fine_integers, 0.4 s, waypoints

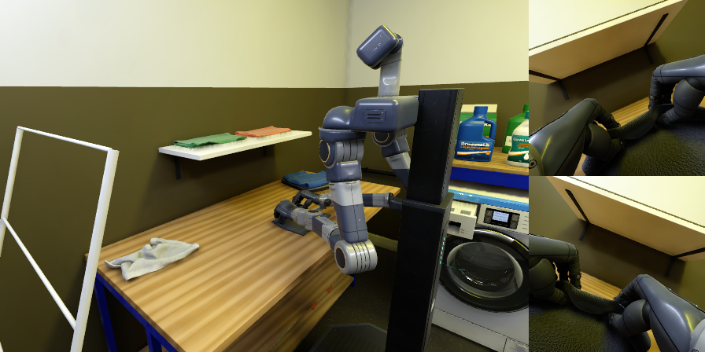R 450 -84 833, 64 34 -69, 73 0 69, 5, tips 16 35 125, 21 56 127, 1 54 128, -13 49 122, -27 49 109. L 447 6 830, 64 -34 -69, -73 0 -68, 4, tips 15 -33 125, 19 -53 126, 5 -52 127, -13 -48 122, -27 -49 109. Base. Camera -273 947 1354, 63 -72 -28, -76 -65 -3
44998,-8445,83299,17328,20002,10638,513,1629,3451,12462,2110,5573,12713,124,5355,12768,-1335,4929,12230,-2729,4876,10916,44671,649,83004,-17399,20012,-10634,445,1525,-3307,12484,1946,-5257,12613,497,-5248,12713,-1291,-4795,12210,-2714,-4861,10926,0,0,0

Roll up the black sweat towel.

45084,-8514,83336,17322,19978,10644,29,1897,6604,11098,1909,3183,11685,436,4081,12086,-1270,4721,12122,-2787,4950,10944,44719,724,83195,-17386,19991,-10644,0,1877,-6571,11087,1935,-3347,11830,502,-4119,12109,-1258,-4659,12144,-2752,-4936,10924,-1,1,0
